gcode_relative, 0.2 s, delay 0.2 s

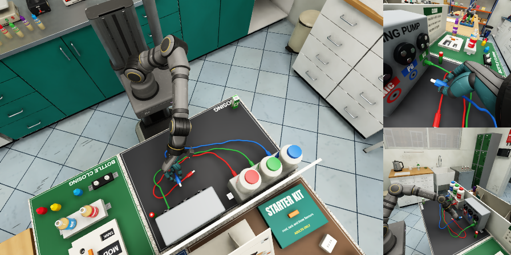R 600 -35 90, 55 12 -82, 1 -99 -13, 3, tips 14 29 104, 14 51 105, 6 38 53. Base. Camera 814 -18 899, -43 14 -89, 43 90 -6

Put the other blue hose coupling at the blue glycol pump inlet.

G91 G1 X7.6 Y-0.8 Z-6.5 A0.1 B0.1 C0.2 S0.0
